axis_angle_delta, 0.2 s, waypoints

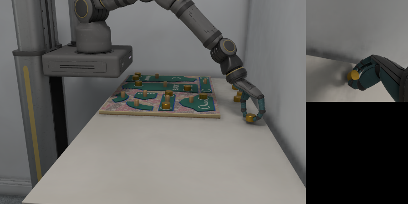R 614 -238 26, 0 0 -100, 77 -64 0, 25, tips 12 20 105, 18 57 106, 4 58 105. Base. Camera 416 -1176 365, -11 95 -31, 99 11 0

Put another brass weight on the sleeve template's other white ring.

position: 0.0 0.0 1.9; rotation: -0.61 0.71 0.35 0.1; gripper: 1.0; thumb: 0.0 0.8 -0.2; index: -0.1 -0.7 -0.2; middle: 0.0 -0.2 -0.1
base: 0.0 0.0 0.0
